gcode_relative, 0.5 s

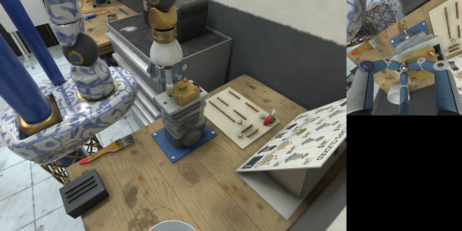R 228 -277 259, 0 1 -100, 53 -85 0, 19, tips 0 -18 133, 15 9 132, -15 8 133. Base. Camera -11 -678 622, 36 58 -73, 82 -57 -4

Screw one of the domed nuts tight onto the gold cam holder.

G91 G1 X-0.2 Y0.1 Z0.3 A0.2 B-0.1 C13.6 S17.9
M100 (thumb) 0.0 1.6 -0.1
M100 (index) -1.4 -1.4 0.0
